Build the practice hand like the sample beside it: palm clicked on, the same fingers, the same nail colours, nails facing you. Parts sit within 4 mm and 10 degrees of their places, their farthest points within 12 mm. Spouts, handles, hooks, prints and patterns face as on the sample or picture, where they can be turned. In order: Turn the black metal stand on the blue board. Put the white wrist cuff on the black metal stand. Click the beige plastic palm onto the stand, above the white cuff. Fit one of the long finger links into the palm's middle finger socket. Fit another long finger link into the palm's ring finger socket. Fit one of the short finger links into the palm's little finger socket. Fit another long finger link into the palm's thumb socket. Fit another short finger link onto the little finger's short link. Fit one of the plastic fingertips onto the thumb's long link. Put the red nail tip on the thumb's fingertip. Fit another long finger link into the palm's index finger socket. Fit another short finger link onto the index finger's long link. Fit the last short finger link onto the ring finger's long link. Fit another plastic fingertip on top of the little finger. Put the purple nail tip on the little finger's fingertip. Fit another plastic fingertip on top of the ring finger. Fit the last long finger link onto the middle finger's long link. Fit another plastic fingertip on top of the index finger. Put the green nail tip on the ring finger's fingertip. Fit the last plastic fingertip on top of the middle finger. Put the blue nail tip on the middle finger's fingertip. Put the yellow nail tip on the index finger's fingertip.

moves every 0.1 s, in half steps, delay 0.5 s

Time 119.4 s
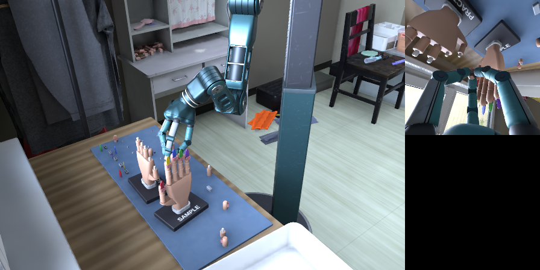C532 R469650466471585456582498443010t500487651i511506651m488507652e519641527

R483510497522488487500m525484481
R489512498513492491500t500520488m525484481
R496510499505496495500i476486483m525483481
R500506500m525483481
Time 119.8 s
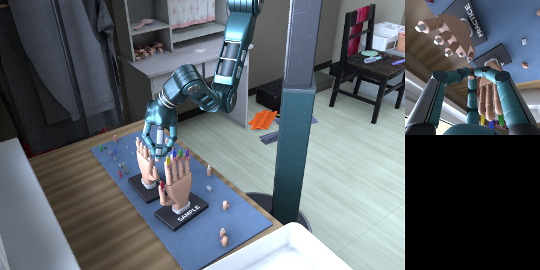C532 R463650466487598482591504459010t500487651i511506651m488507652e511632517

Rm525483481
R500500500500500500500m525483481
R500500500m525483481
Rm525483481
